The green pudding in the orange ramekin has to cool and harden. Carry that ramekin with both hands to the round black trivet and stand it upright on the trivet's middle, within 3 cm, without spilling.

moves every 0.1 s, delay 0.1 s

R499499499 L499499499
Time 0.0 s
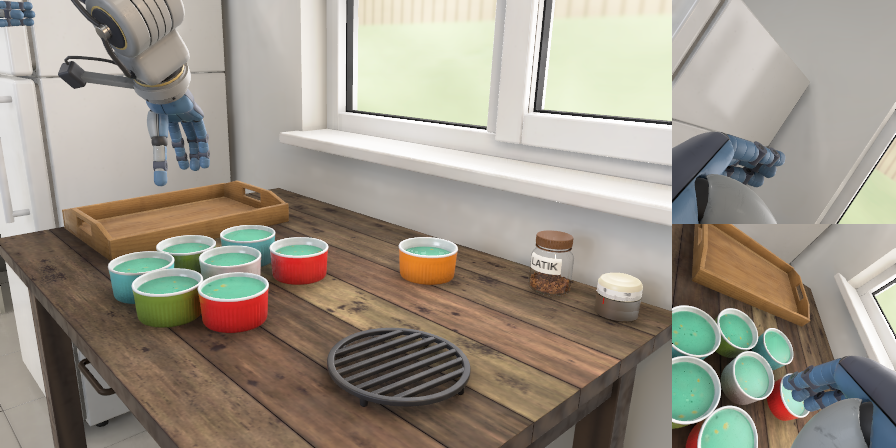C517 R447541435500600500508500600080t513490603i518589604m503590605r489590602e388440409 L359488524595501530530515406080t513510603i518411604m503411605r489410602e296435438

R499501499 L499501499
R500507499e500508500 L499507499e500508500
R500514499e500516500 L500514499e500516499
R499521499e500521500 L500520499e500521500
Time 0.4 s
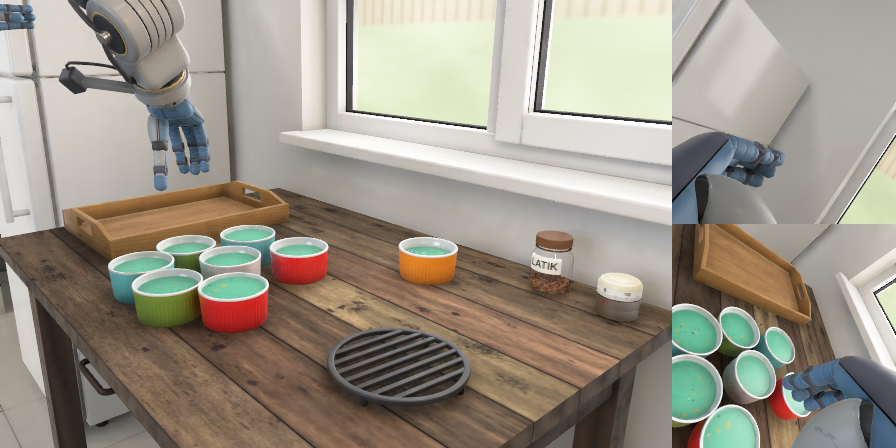C517 R447545435500600500508500600080t513490603i518589604m503590605r489590602e389443409 L359492524595501530530515406080t513510603i518411604m503411605r489410602e296439438

R499525499e503522500 L499524498e502522503
R500525499e503522499 L499525499e502522504
R500521499e501521500 L500521499e501521502
R500519499e499520500 L499519499e500520500
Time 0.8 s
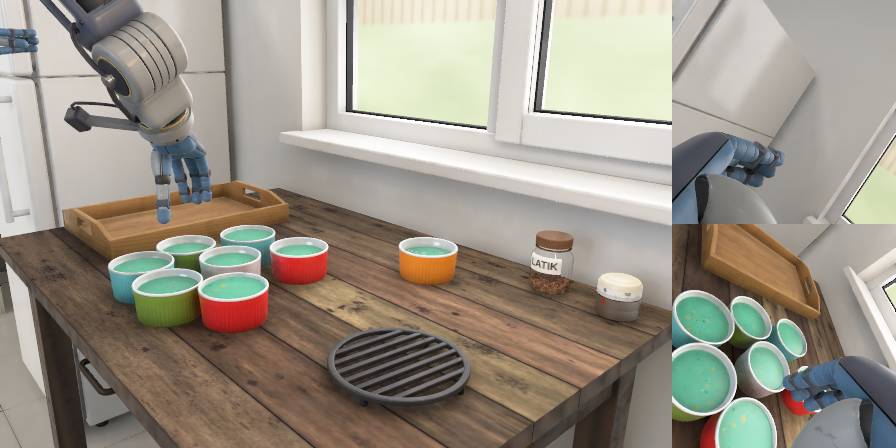C517 R447555435500600500508500600080t513490603i518589604m503590605r489590602e390453409 L359502524595501530530515406080t513510603i518411604m503411605r489410602e297448439

R499518499e499520500 L499519498e500520499
R499519499e500520500 L500519499e500521500
R499519499e499520500 L500518499e499520499
R500519499e499521500 L499518499e499521499
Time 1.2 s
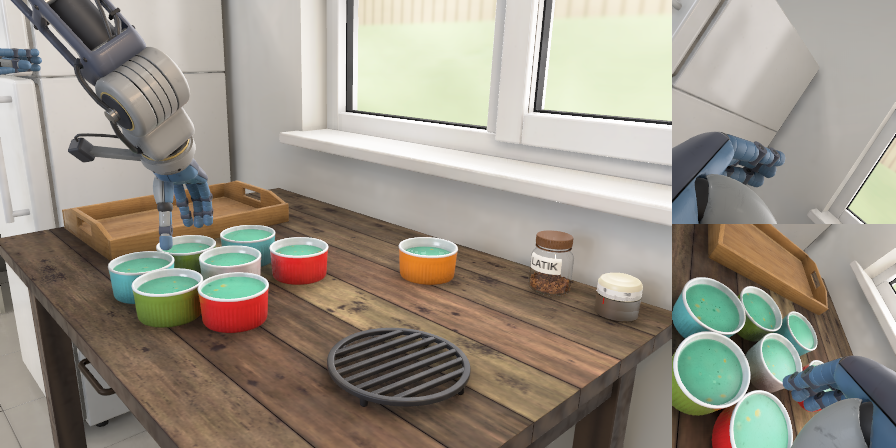C517 R447564435500600500508500600080t513490603i518589604m503590605r489590602e389461409 L359511524595501530530515406080t513510603i518411604m503411605r489410602e297457439

R500519499e499521500 L499519499e499521499
R500517499e498520501 L499517499e499520498
R499510499e496515501 L499510499e498516496
R499503499 Le498507497
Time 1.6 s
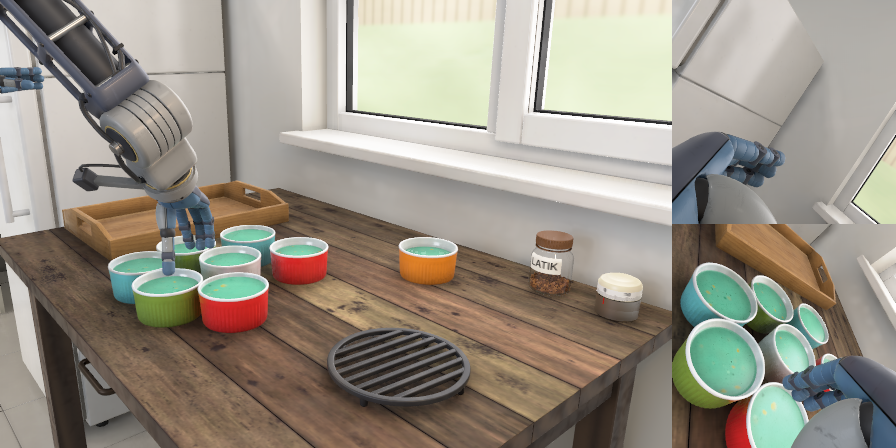C517 R447571435500600500508500600080t513490603i518589604m503590605r489590602e388470409 L359518524595501530530515406080t513510603i518411604m503411605r489410602e296465438

L500500499
hold
hold
hold
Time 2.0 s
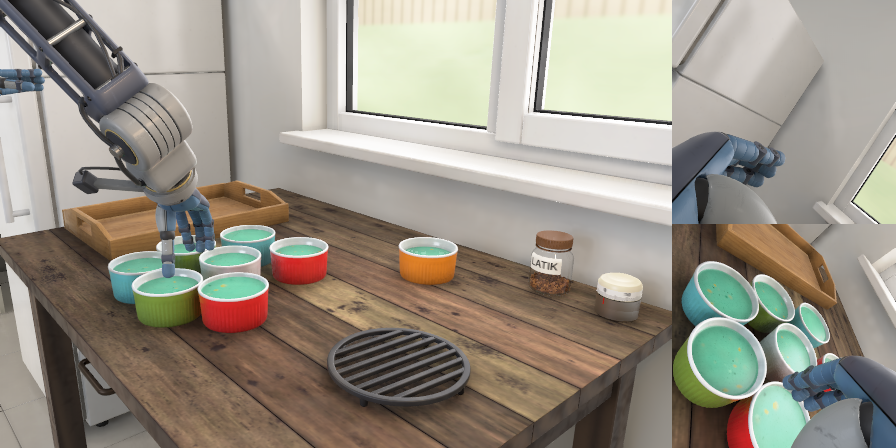C517 R447571435500600500508500600080t513490603i518589604m503590605r489590602e388470409 L359518524595501530530515406080t513510603i518411604m503411605r489410602e296465438

hold
Li499500500m500508500r500503501
Li497500500m500529494r500520500
Li496500500m501546476r501549484
Li496500500m502541464r502551462
Lm502523468r502532458
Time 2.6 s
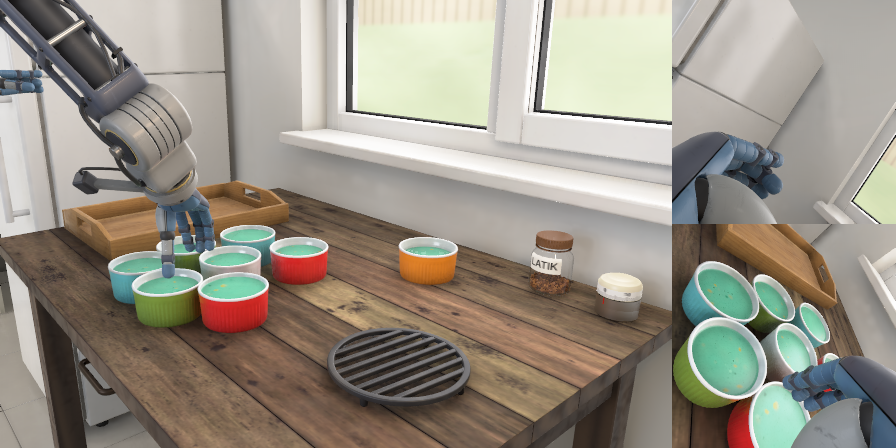C517 R447571435500600500508500600080t513490603i518589604m503590605r489590602e388470409 L359518524595501530530515406067t513510603i514411604m503450591r490447595e296465438

hold
Lm500502493
Lm500500495r500500495
Lr500500496
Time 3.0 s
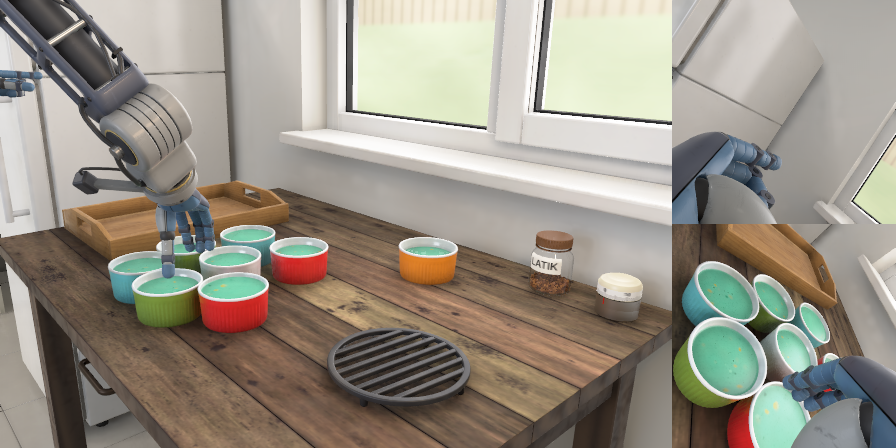C517 R447571435500600500508500600080t513490603i518589604m503590605r489590602e388470409 L359518524595501530530515406060t513511603i513411604m505464565r491467559e296465438

Ri499500500m500492500r500497501
Ri497500500m500471494r500480499
Ri496500500m501454476r501451484
Ri496500500m502459464r502450462
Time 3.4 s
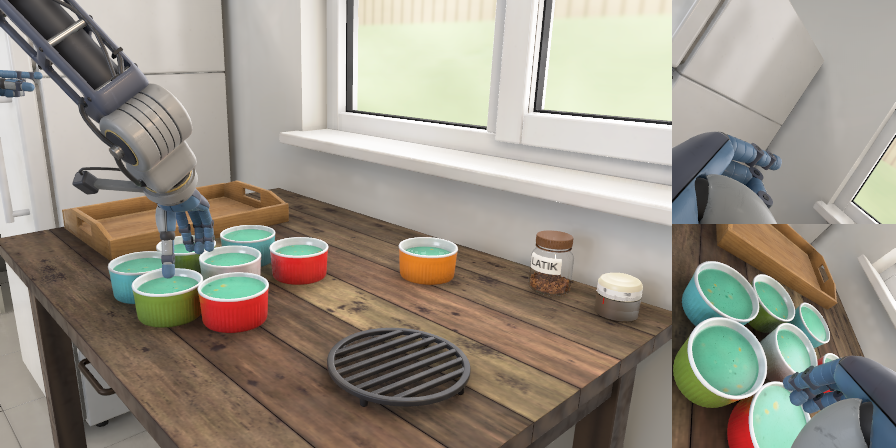C517 R447571435500600500508500600077t513490603i516589604m503569603r489576603e388470409 L359518524595501530530515406061t513511603i513411604m505463563r491467556e296465438

Rm502477468r502468458
hold
hold
Rm500500495r500500495
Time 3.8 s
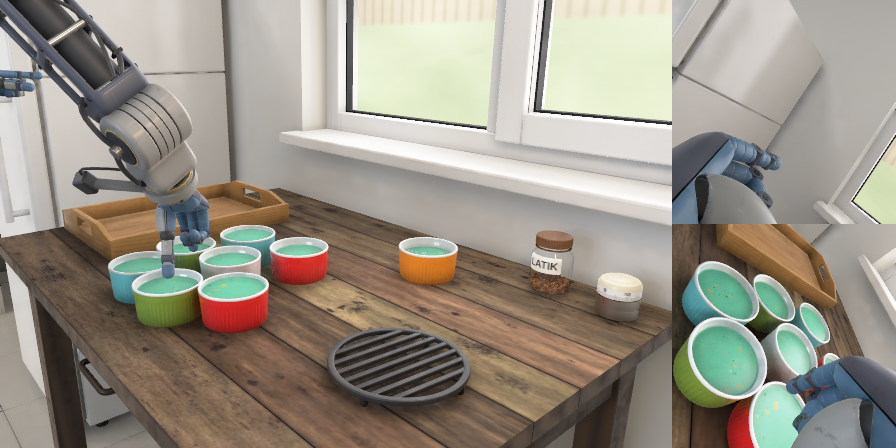C517 R447571435500600500508500600060t513490603i513589604m505537567r491533560e388470409 L359518524595501530530515406061t513511603i513411604m505463563r491467556e296465438

R502498501t500508501i500488501r500501496 L502500498500500501500t500492501i500512501
R509495506499503498500t500512501i500484501 L510503497501501504500t500488501i500516501
R517491513498505497500t500515501i500486501r500500499 L521506495503503506500t500485501i500514501
R525488518497507496500t500512500i500487500 L532509494503504509500t500488500i500513500
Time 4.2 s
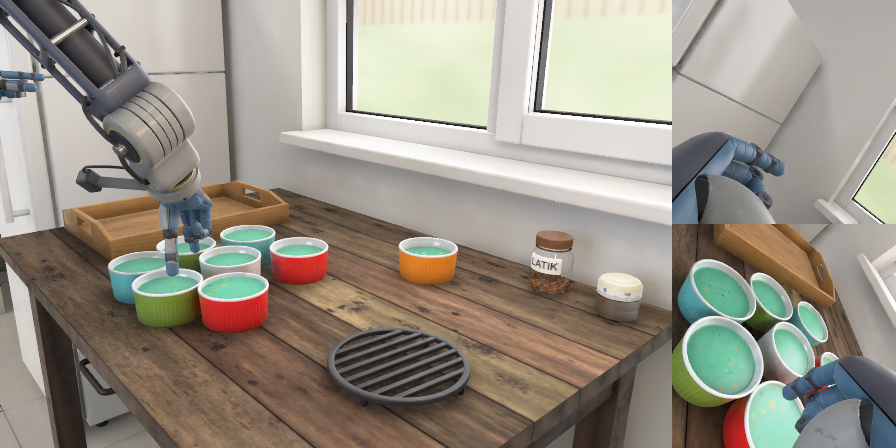C517 R450570437501600499511501599045t513499605i513575605m505537563r491534555e388470410 L362520524596505529528517405045t513501605i513424605m505463563r491467556e298466439

R532487521496509495500t500512500i500487500 L540511494503505511500t500488500i500513500
R537486523495509495500t500513500i500488500 L545514493504506512500t500487500i500512500
R540487524496509494500t500511500i500489500 L548515493504506512500t500489500i500511500
R541489524496510494500t500509500i500495500 L550516493504507512500t500491500i500505500
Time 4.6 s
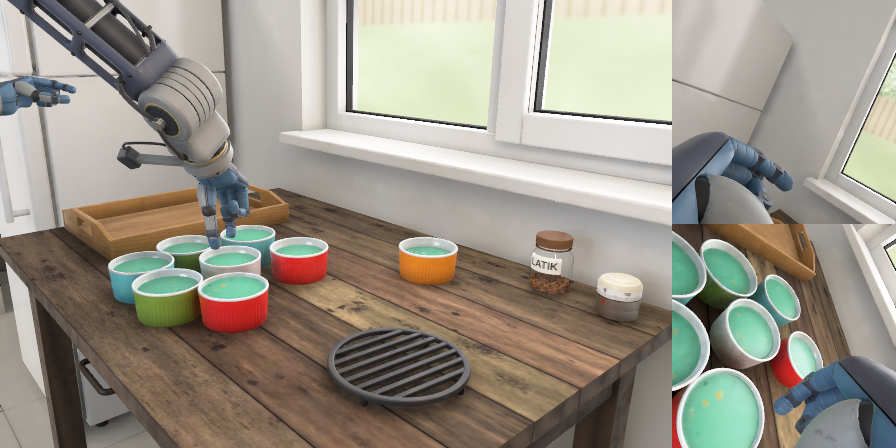C517 R464564447508599492523506597022t513514605i513561605m505537562r491534556e392472416 L380526522596519522517525405022t513486605i513439605m505463562r491467556e306469444

R541491523496510494500t500506500i500497500 L550516494504507512500t500491500i500505500
R541493523497509493500t500509498i501488497m500500499r500500499 L550517494504507511500t500495499i501508498m500500499r500500499
R540495522497508493500t500504500i500497500m500499500r501500500 L550517493503508510500t500500499i500502500m501500500r500499500
R540496522497509493500t500510497i501490497m500500499r500500499 L549517493503508510500t500494498i500506498e528517508
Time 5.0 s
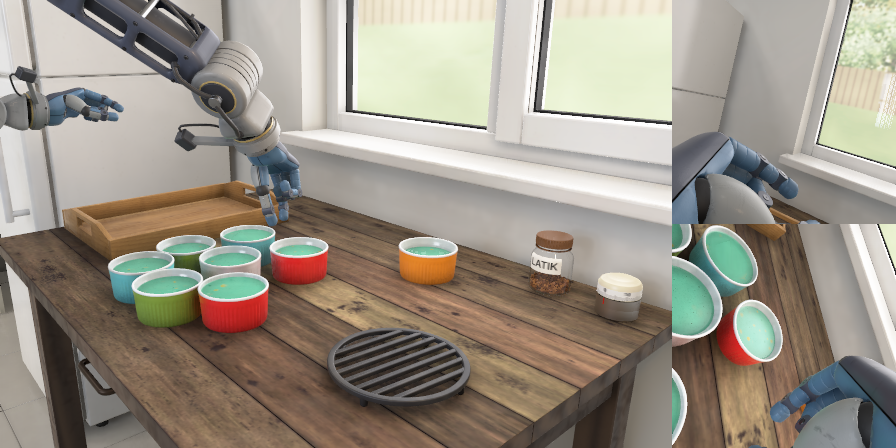C517 R482561457515598485537508593008t513523604i513551604m505537562r491534555e399477425 L402534520593534513502532405009t513477604i513447605m505463562r491467555e317475449

R540497522497509493500t500498501i500504501 L549517494503508510500t500501501i499498501m500500501e529519508
R539499521497509493500t500498501m500500501r500500501 L549518494503509510500t500495499i500505499m499500500r500500499e528521510
R539501521497508493500m500500501r500500501 L549519494502510509500t500502501i500497501r500501500e528523512
R539503522497509492500t500499500 L549521493502511509500t500500501
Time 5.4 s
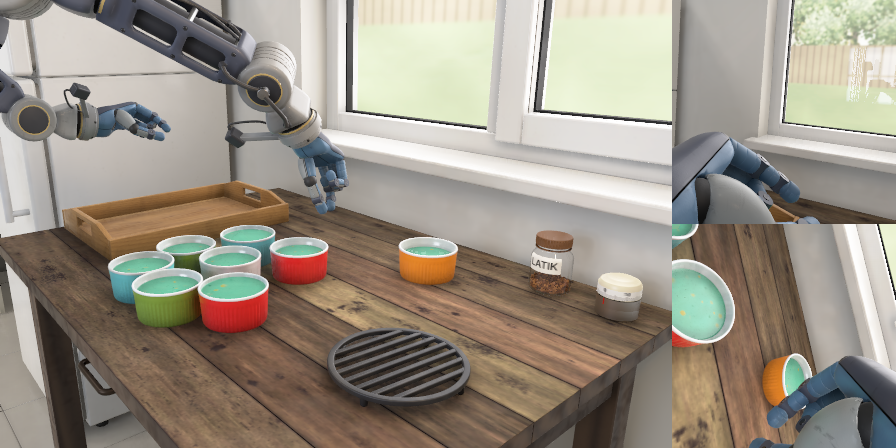C517 R499561467522595478550508586008t513524604i513553605m505537562r492534555e407486436 L424543518588548503485534407006t513475604i513449605m505463562r491466555e329484454

R538505522498509492500i499501500 L548521493502511509500t500501501
R537507523498509491500 L547522493502512509500
R536510523497510491500 L546523491502513508500
R532513524497510490500 L543525491501513508500
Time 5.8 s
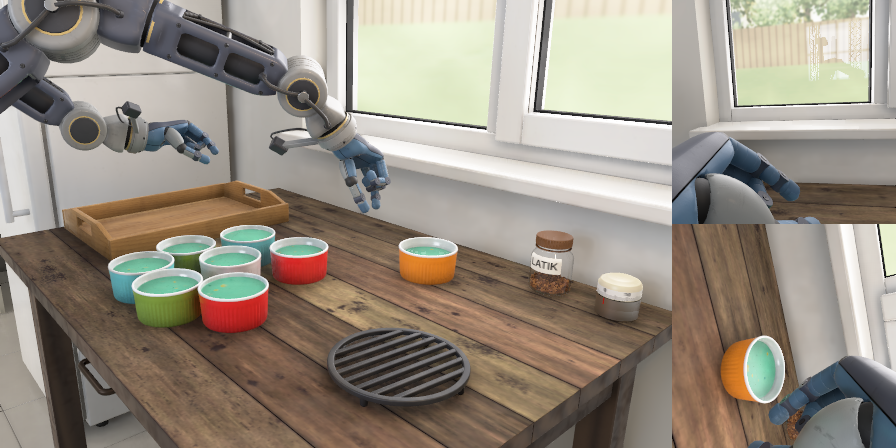C517 R516564477529591472562505579009t513524604i513554605m505537563r492534556e414500450 L445553515580559489464533413009t513476605i513446605m505463562r491467556e339497462

R527514523498509490500 L538524491501513508500
R520513519499508491500 L528520493501512506500
R513512516499507493500 L520516494500510504500
R509511513499506494500 L514513495500509503500
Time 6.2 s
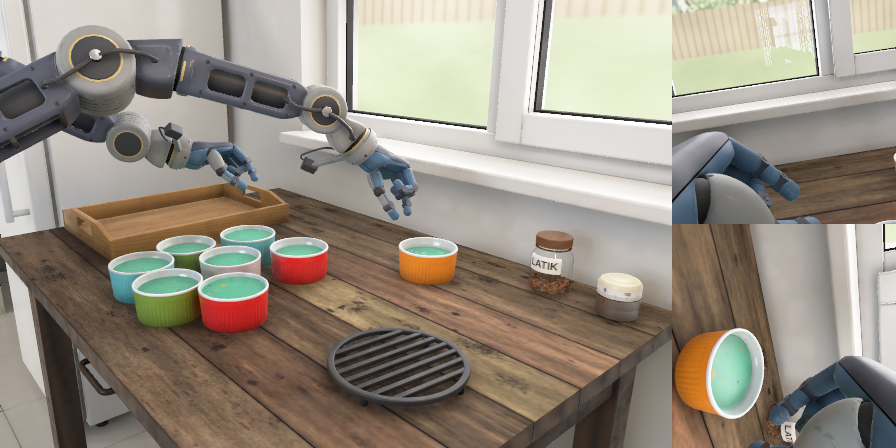C517 R527570487536586465572498570009t513524604i513554605m505537563r492534556e417516461 L460563511570568476446529421008t513476605i513446605m505463562r491467556e341516476

R506511511499505494500 L511511495500508503500
R503508508499503495500 L506507497500506502500
hold
hold
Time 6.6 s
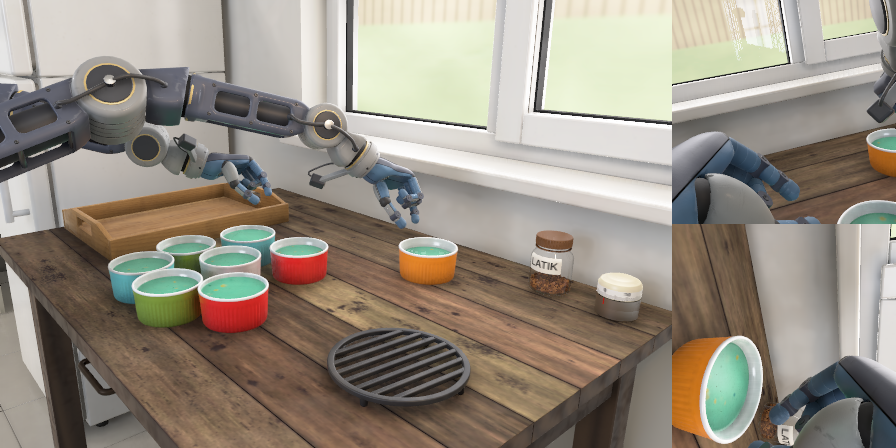C517 R530574491540583461575494565009t513524604i513554605m505537563r492534556e417523465 L464568510564570469437526427008t513476605i513446605m505463562r491467556e340529483

hold
L499499499
hold
hold
R499497498
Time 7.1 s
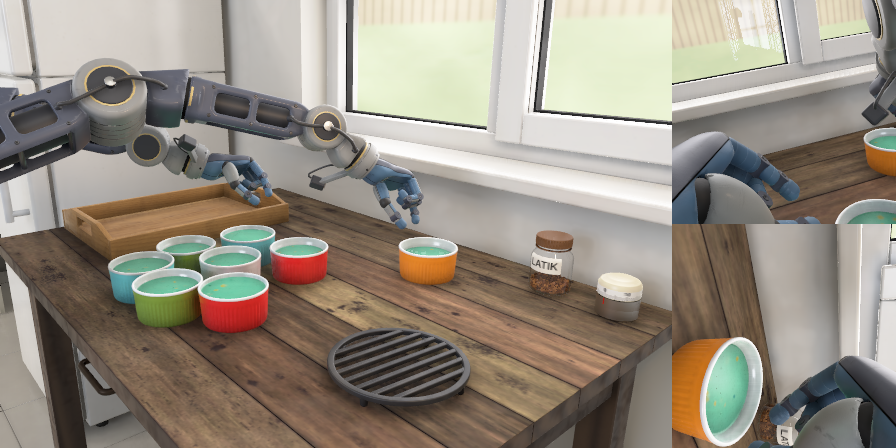C517 R530574491540583461575494565009t513524604i513554605m505537563r492534556e417522465 L464568510564570469437526427008t513476605i513446605m505463562r491467556e340529483

hold
R499498498
hold
hold
R498505499500501500500
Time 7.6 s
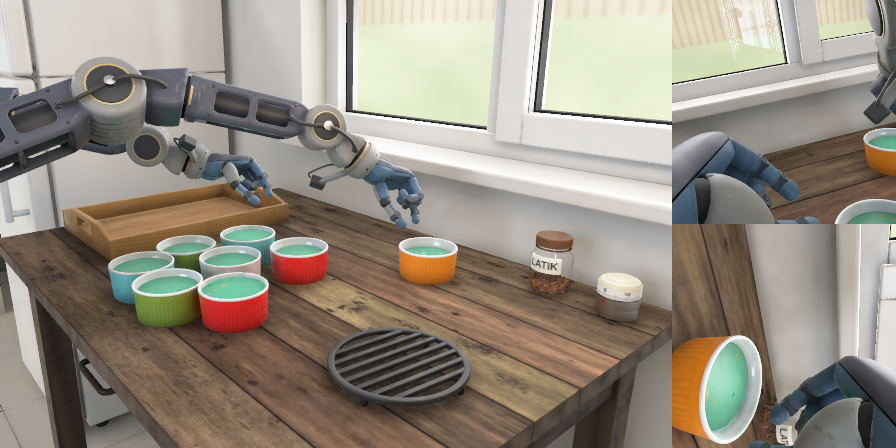C517 R530574491540583461575494565009t513524604i513554605m505537563r492534556e416522465 L464568510564570469437526427008t513476605i513446605m505463562r491467556e340529483

R498512499500502500500
R498517499
R498518499499501500500
R499517499499501500500
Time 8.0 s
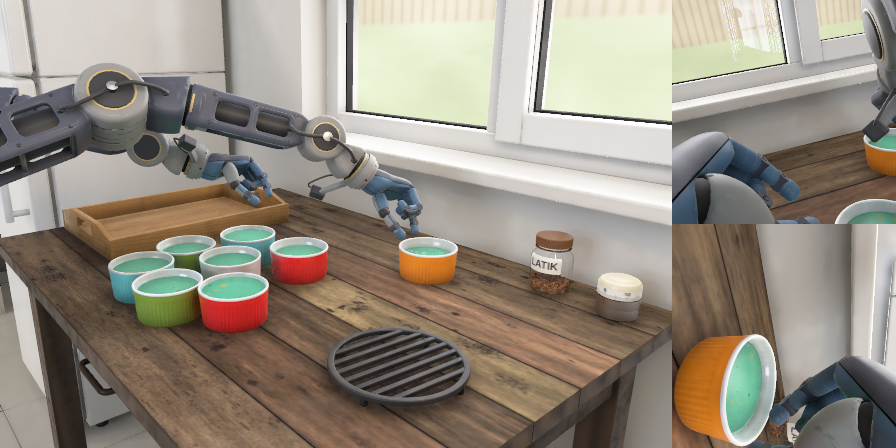C517 R529581490539583460577495564009t513524604i513554605m505537563r492534556e416525467 L464568510564570469437526427008t513476605i513446605m505463562r491467556e340529483

R499514499
R499511499500501500500
R499510499
R499506499
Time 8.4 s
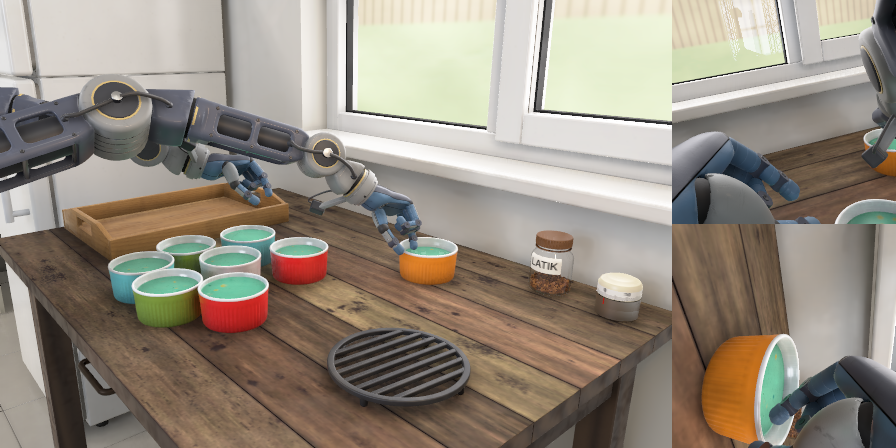C517 R529587490538583459578495563009t513524604i513554605m505537563r492534556e417529468 L464568510564570469437526427008t513476605i513446605m505463562r491467556e340529483

R499504499
hold
hold
hold
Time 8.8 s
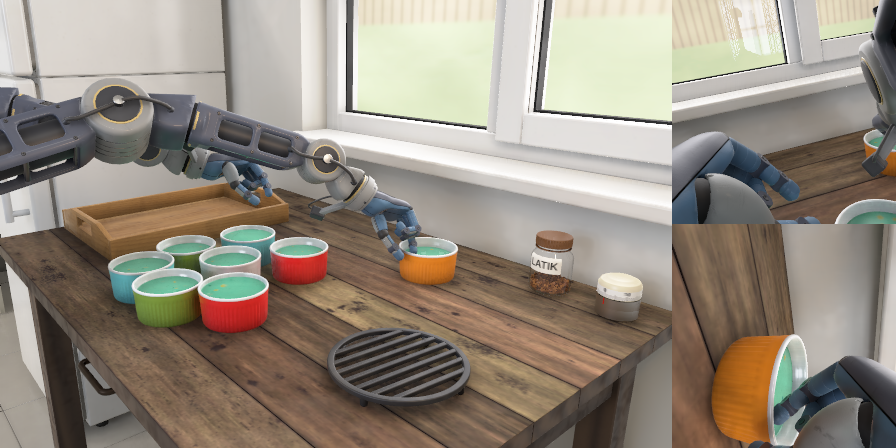C517 R529588490538583459578495563009t513524604i513554605m505537563r492534556e417530468 L464568510564570469437526427008t513476605i513446605m505463562r491467556e340529483

hold
R499499499
R499499500
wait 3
R496498497
R493499495
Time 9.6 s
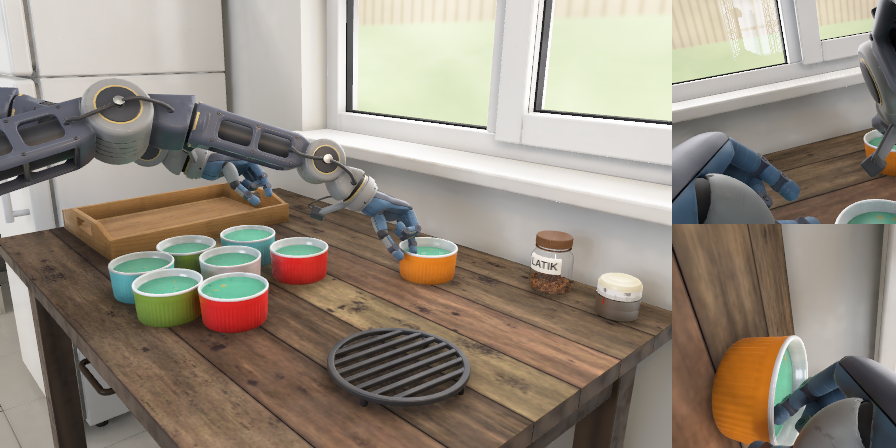C517 R529589490538583459578495563009t513524604i513554605m505537563r492534556e417529468 L464568510564570469437526427008t513476605i513446605m505463562r491467556e340529483

R489499493
R485498491
R480498487
R476498485
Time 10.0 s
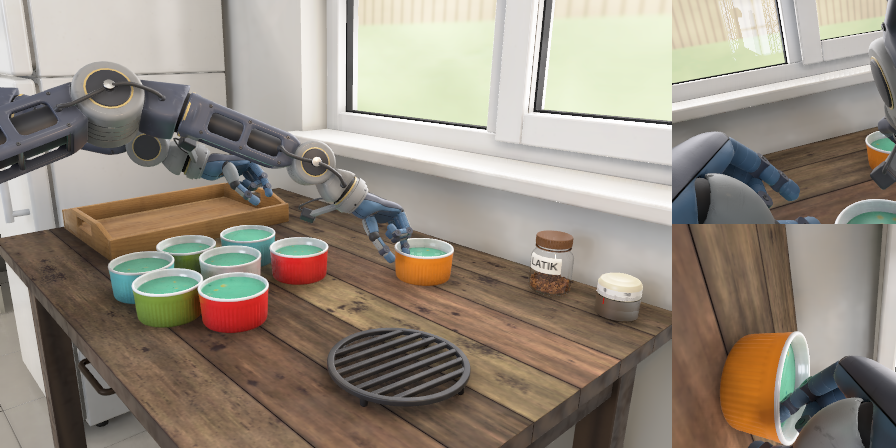C517 R523589487539583459577495563010t513524604i512557606m505537563r492534556e412521469 L464568510564570469437526427008t513476605i513446605m505463562r491467556e340529483

R474499484i501496500
R473499484
R473499483
R473499483i501494499
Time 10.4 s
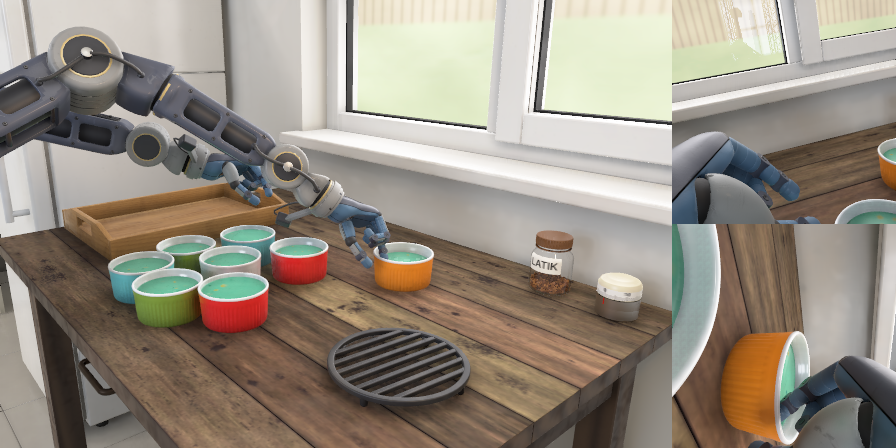C517 R512589480539583459577495563010t513524604i513558606m505537563r492534556e406509468 L464568510564570469437526427008t513476605i513446605m505463562r491467556e340529483

R473499483
R474499483i500494498
R474499483
R474498483i500496499
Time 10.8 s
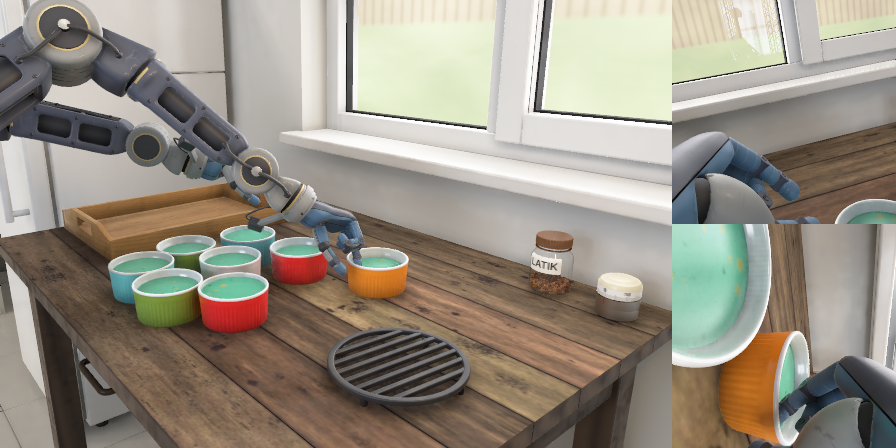C517 R501589473539583459577495563009t513524604i513555605m505537563r492534556e401499464 L464568510564570469437526427008t513476605i513446605m505463562r491467556e340529483

R474498483i500496499
R476498485
R479499486
R483499489
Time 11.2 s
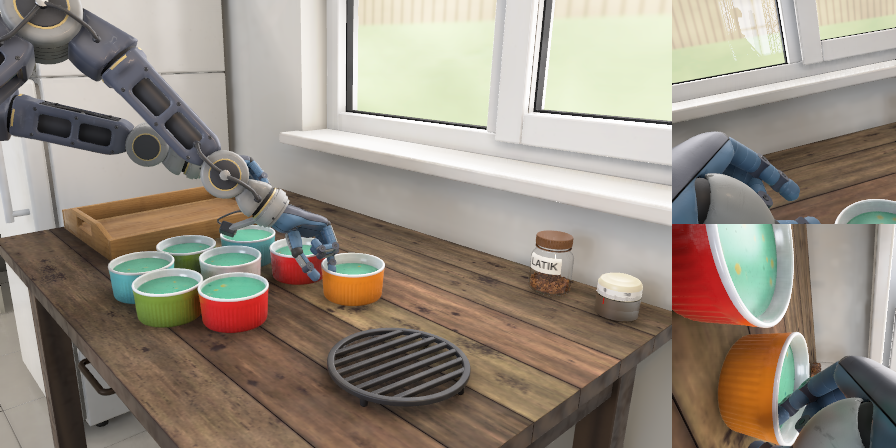C517 R492589466539583459577495563009t513524604i513554605m505537563r492534556e397493460 L464568510564570469437526427008t513476605i513446605m505463562r491467556e340529483

R487499491
R491498494e498494493
R495499496e500496495
Ri500497500
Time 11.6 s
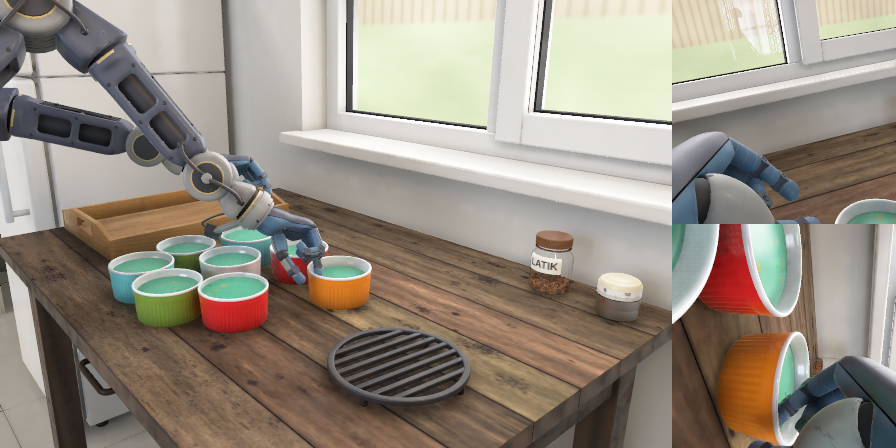C517 R488589464539583459577495563009t513524604i513554605m505537563r492534556e396490458 L464568510564570469437526427008t513476605i513446605m505463562r491467556e340529483

hold
Ri500498500
hold
Le498506504
Ri500499499
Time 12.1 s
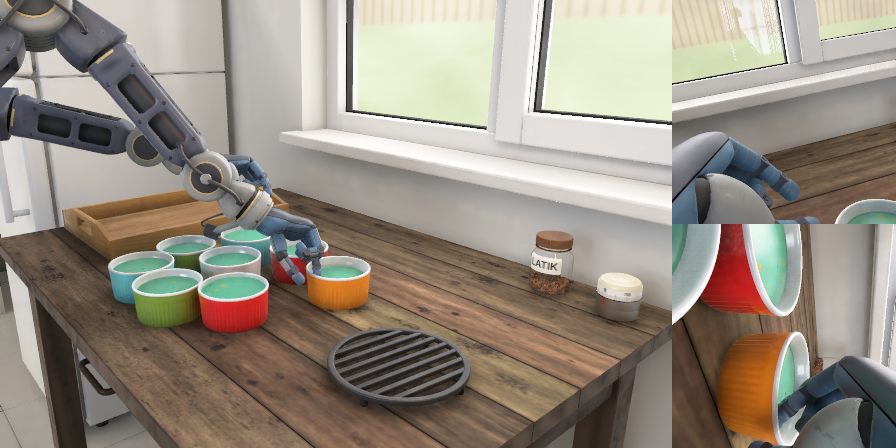C517 R488589464538583459577495563008t513524604i513553605m505537563r492534556e396490458 L464568510564570469437526427008t513476605i513446605m505463562r491467556e340530483

Le496511507
Le496514508
Le496515507
Le497515506
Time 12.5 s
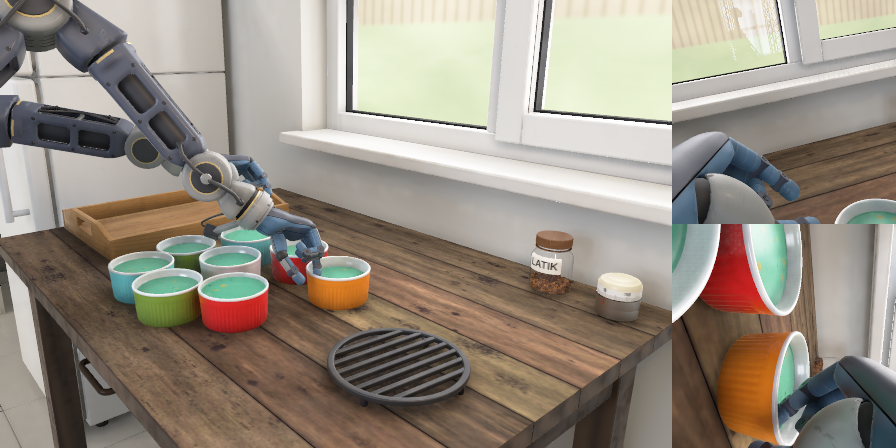C517 R488589464538583459578495563009t513524604i513554605m505537563r492534556e396490458 L464568510564570469437526427008t513476605i513446605m505463562r491467556e338534486

Ri500499500 Le496516506
Ri500500501 Le497518506
Le497520505
Le499522504
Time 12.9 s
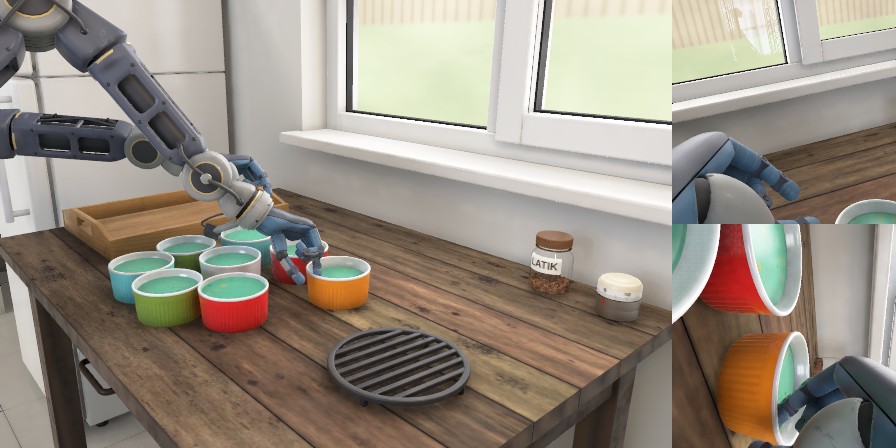C517 R488589464538583459578495563009t513524604i513554606m505537563r492534556e396490458 L464568510564570469437526427008t513476605i513446605m505463562r491467556e337542488

Ri500500499
hold
hold
hold
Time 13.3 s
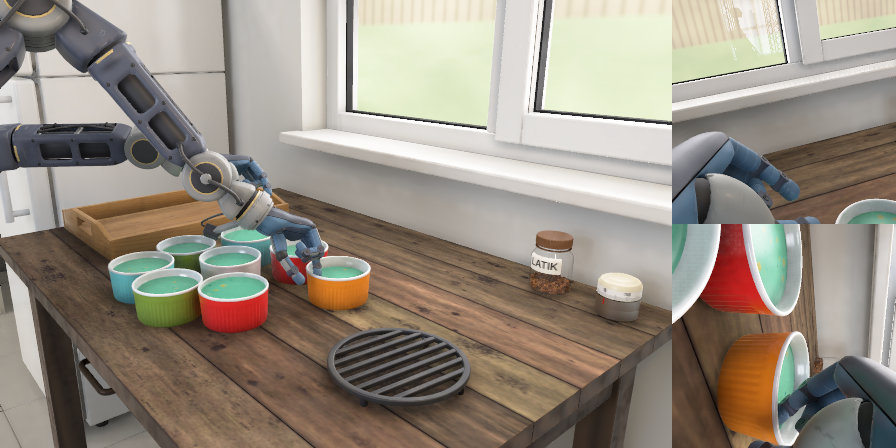C517 R488589463538583459578495563009t513524604i513554605m505537563r492534556e396490458 L464568510564570469437526427008t513476605i513446605m505463562r491467556e337545489

hold
R500492500 L500499497
R502484501501500501500 L502499494
R506476503507500505500 L505499487
R510472504514501508500 L508499482
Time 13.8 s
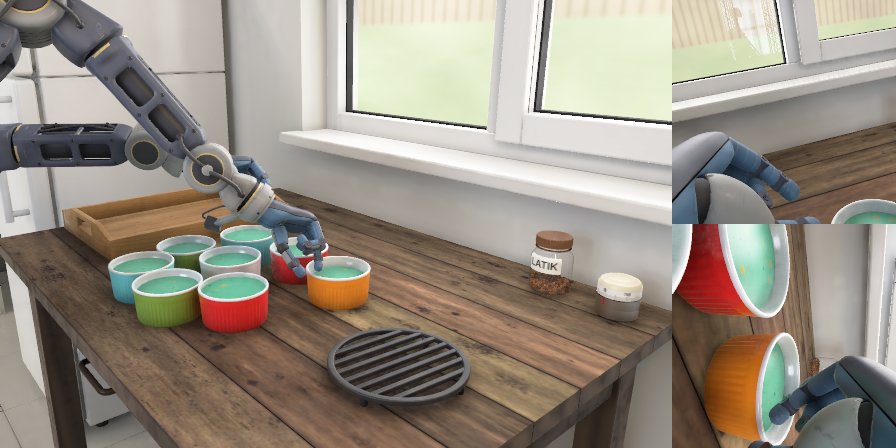C517 R489583465536586462578495563009t513524604i513554605m505537563r492534556e396487454 L465568507564570469437526427008t513476605i513446605m505463562r491467556e338544488

R514473504519502511500 L511500477e510500492
R515479505521501513500 L512502475e511502491
R516484505522501513500 L513503472501501500500e512503490
R517488505522502513500 L513502472
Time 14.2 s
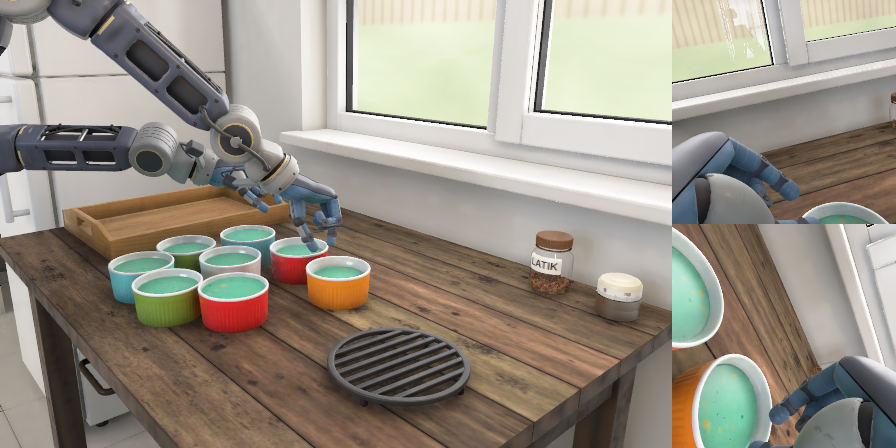C517 R495575468518598488580492559009t513524604i513554605m505537563r492534556e405483432 L471569497564570469436527428008t513476605i513446605m505463562r491467556e342545484

R517492505522502514500 L514504470
R517496505522501515500 L514504470501500501500
R517499505522501514500 L515505469
R516501506522502514500 L516506468
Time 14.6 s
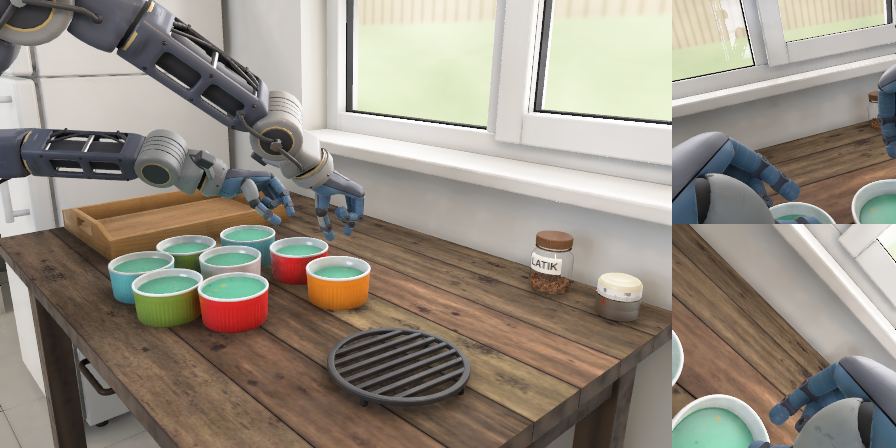C517 R502573472497598519584493554009t513524604i513554605m505537563r492534556e418492416 L478571485563571470436527428008t513476605i513446605m505463562r491467556e349545478

R516504506522502514500 L516509467
R516507506521501514500 L515510467501500500500
R515512505518501513500 L514513470
R512515504515501511500 L513515473
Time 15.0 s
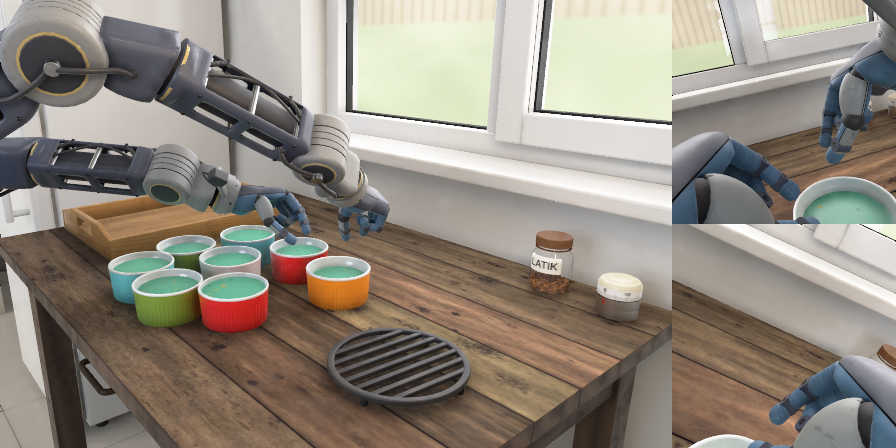C517 R508576476477586546586495551009t513524604i513554605m505537563r492534556e429507409 L485577472563572470436527428008t513476605i513446605m505463562r491467556e356547469

R508518503510501507500 L510517479500501500500
R505520502 L506518486
R502519501501500500500 L502518493
R500516500 L500515497
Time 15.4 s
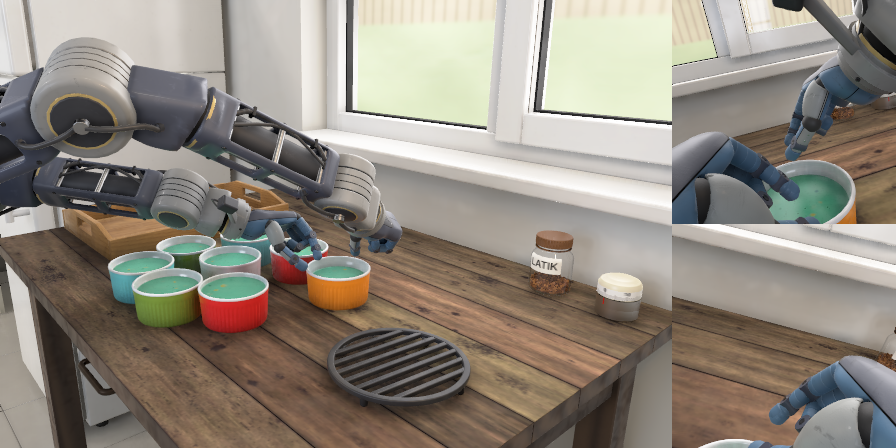C517 R511584477472580553587497550009t513524604i513554605m505537563r492534556e434517408 L488585465563572470435527429008t513476605i513446605m505463562r491467556e360552464

R499511499 L499511498
R499507499 L499507499
hold
L499500499
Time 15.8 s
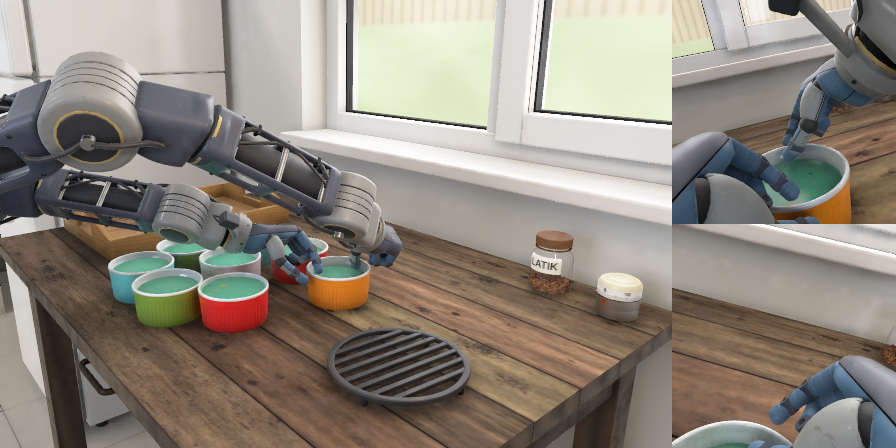C517 R511589477472580554587497550009t513524604i513554605m505537563r492534556e435520407 L488589465563572470435527429008t513476605i513446605m505463562r491467556e360554464

hold
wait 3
L498498499
L498497499
hold
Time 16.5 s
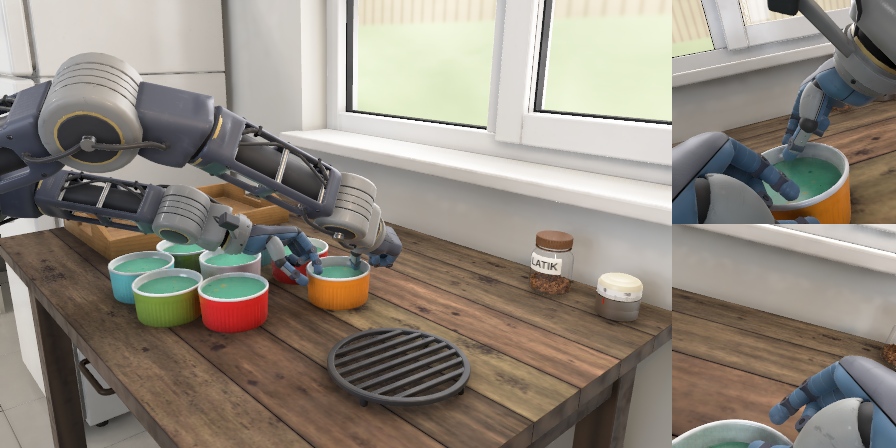C517 R511588477472580553587497550009t513524604i513554605m505537563r492534556e435520407 L488589465563572470435527429008t513476605i513446605m505463562r491467556e360554464

hold
hold
R499499500t500504500i500497500 Lt500494500i500504500
hold
Rt500504500 Lt500494500i500505500
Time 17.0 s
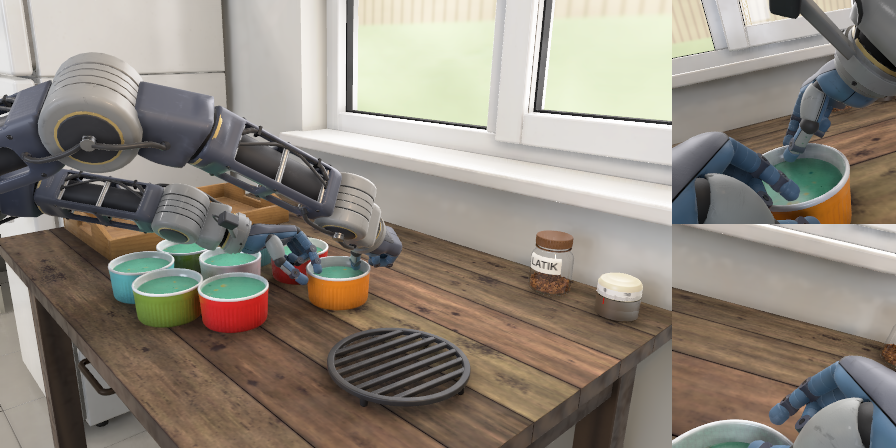C517 R511589477472580553587497550006t513526604i513553605m505537563r492534556e435520408 L488588465563572470435527429005t513474605i513448605m505463562r491467556e360554464

Rt499504500i500497500 Lt500494500i500505500
Ri500497500 Lt500495500i501505500
Rt500504500i500497500 Lt500494500i501505500
Rt500504500i500497500 Lt500494498i501506498
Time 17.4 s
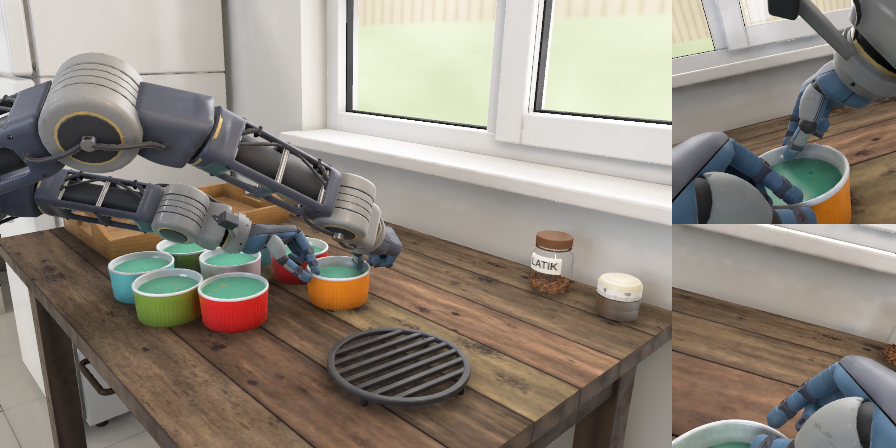C517 R511589477472580553587497550001t512530604i513550605m505537563r492534556e435520407 L488588465563572470435527429000t513468605i514452606m505463562r491467556e360554464

Rt500499500i500497500 Lt502481491i503519491m501500498r500499498
Ri500496501 Lt504469482i506529482m501500497r500500497
Ri500496501 Lt505467479i507532478
R499498499t500501500i500495500 Lm500500497r500500498
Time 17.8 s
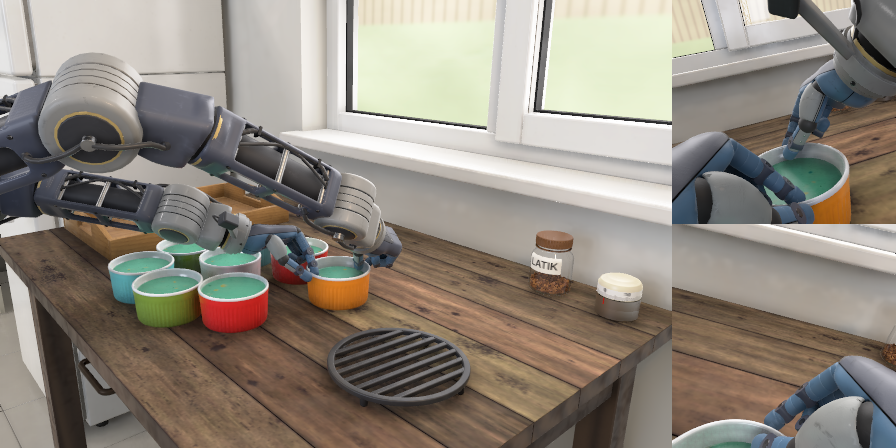C517 R511589477472580553587497550000t512529604i513547606m505537563r492534556e435520408 L488588465563572470435527429000t513465604i514455605m506463560r491466553e360554464

Rt501511497i502490496m500500499r500500499 Lt505468481r500500498
R499497499t503524491i504479489m500500497r500500498 L499496500m500500497r500500498e499503501
R499494499t505533482i507470479r500500497 L499493499r500500498
R499489499t505534480i507469477m500500497 L499489499
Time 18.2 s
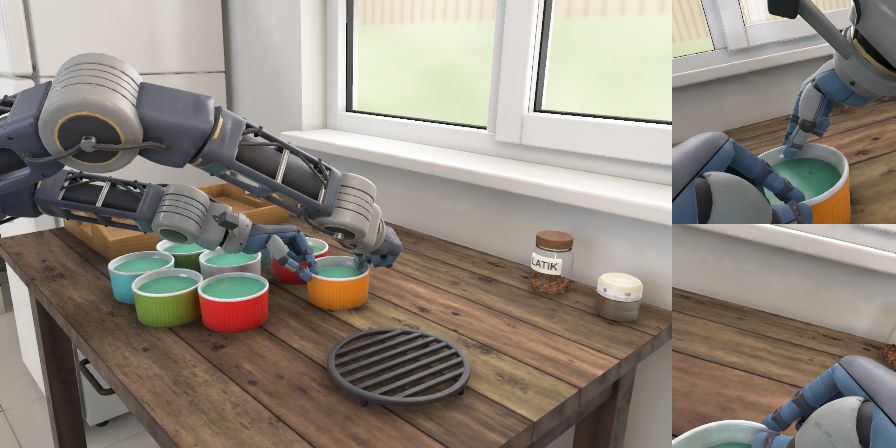C517 R511588477472580553587497550000t512532604i514543605m505537561r492534554e435520408 L488588465563572470435527429000t513465604i514455605m506463557r491466551e360555464

R499484499i507468478m500500497r500500498 L499484499i507531479m500500498r500499498
R499481499t505533481r500500498 L499481499
R499479499m500500497r500500498 L498478500
R500481499r500500498 L498480500m500500498r500499498
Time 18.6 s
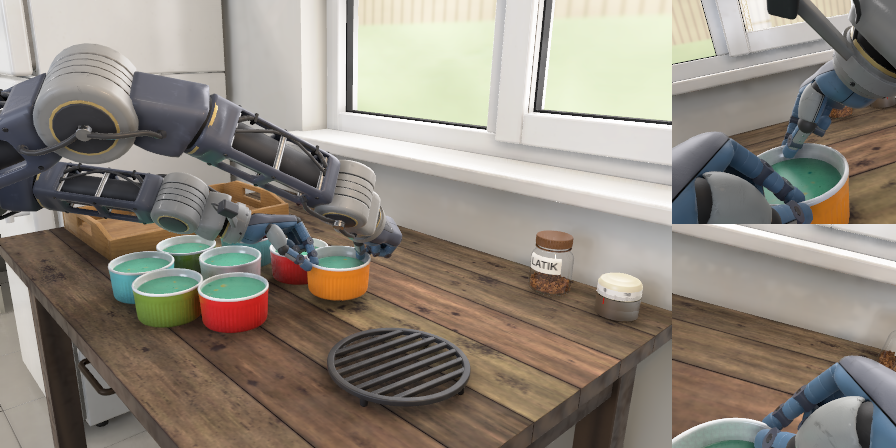C517 R511582477472580553587497550000t512533604i514543605m505537557r492534551e433515408 L488582465563572470435527429000t513465604i514455605m506463555r491465549e360551465

R500485499 L499485500
R500490499m500500498r500500498 L499491499
L499494499
R499497500
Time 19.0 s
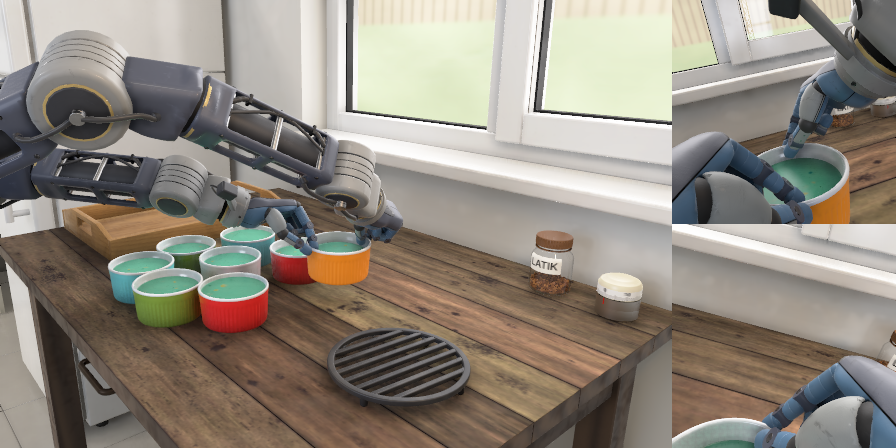C517 R511577477472580553587497550000t512533604i514543605m505537555r492534549e432514409 L488577465563572470435527429000t513465604i514455605m506463553r491465547e360548464

Rm500501498r500501499
hold
R499498496 L498498497
R500497491501501500500 L498497493500501500500
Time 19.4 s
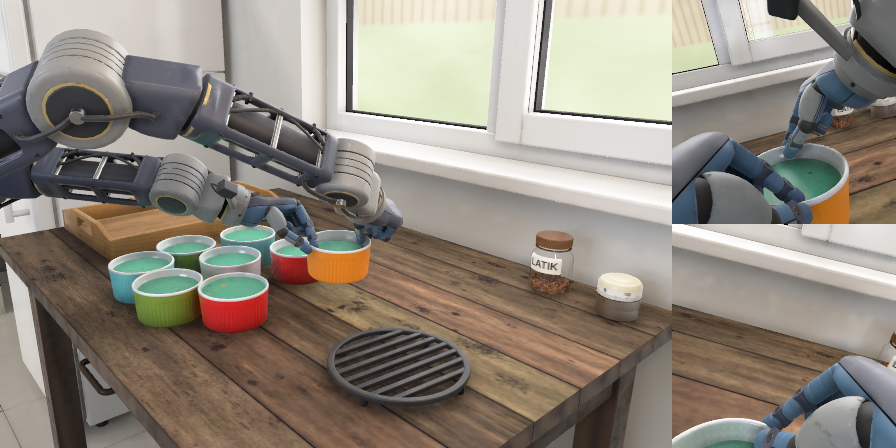C517 R511577477472580553587497550000t512533604i514543605m505538553r492535548e432513408 L488577465563572470435527429000t513465604i514455605m506463553r491465547e360548465

R500497483501503500500r500501499 L499496486500503500500
R501497474500505500500 L499496479501505500500
R501497465500507500500 L499497471501507500500
R501496457500508500500 L499497465500508500500
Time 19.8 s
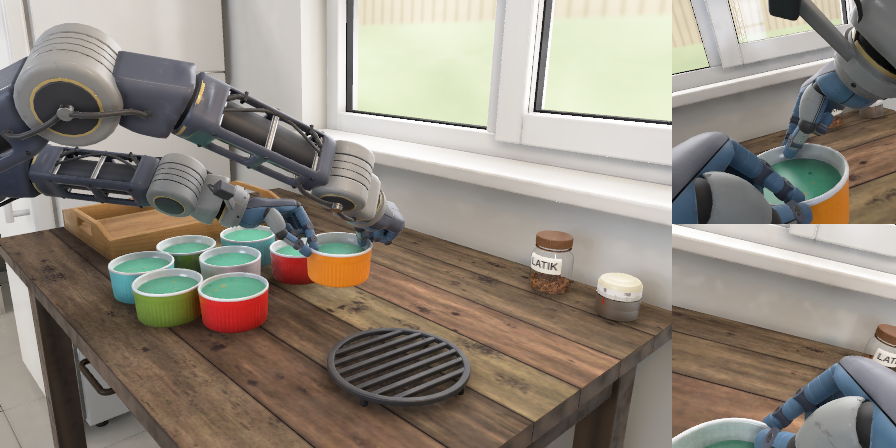C517 R512577469475580555589497545000t512533604i514543605m505538553r492536547e430511402 L488576458561572467431527432000t512465604i514455605m506463553r491465547e360547464

R501497452500509500500 L499497460500509499500
R501498450500509500500 L499497459500509499500e503503494
R501498449500509500500 L499498459500509500500
R501498449500509500500 L499499459500510500500
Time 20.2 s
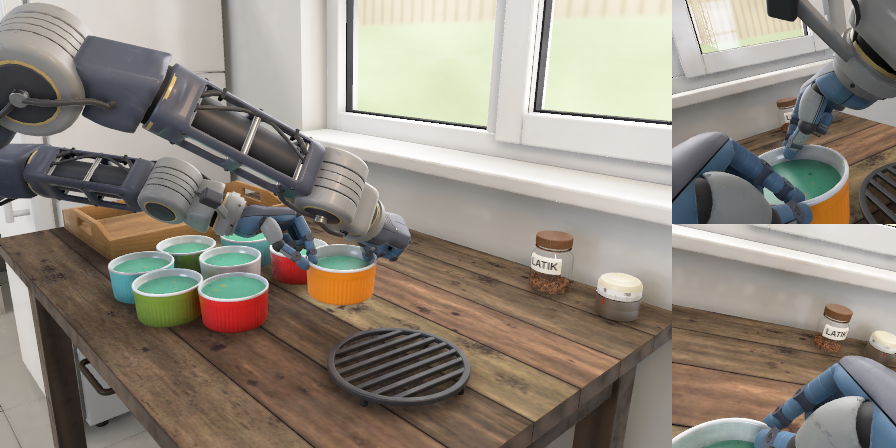C517 R513576449483580558595497532000t512533604i514543605m505538553r492536547e426507390 L489576441556572459423527442000t512465604i514455605m506463553r491465547e362548461

R500500451500509500500 L499499459500510500500
R501501455500509500500 L500500463500509500500
R501504461500508500500 L500503468500508500500
R500508468500506499500 L499509475500506499500
